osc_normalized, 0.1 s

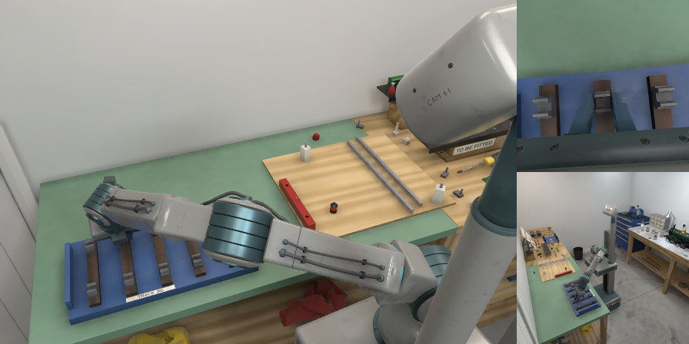R 561 502 51, 45 -4 -89, -7 -100 0, 24. Camera -251 472 846, 72 -30 -63, -40 -92 -1

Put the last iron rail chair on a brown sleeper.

[0.000, 0.000, 0.000, 0.000, 0.000, 0.000, 0.37]
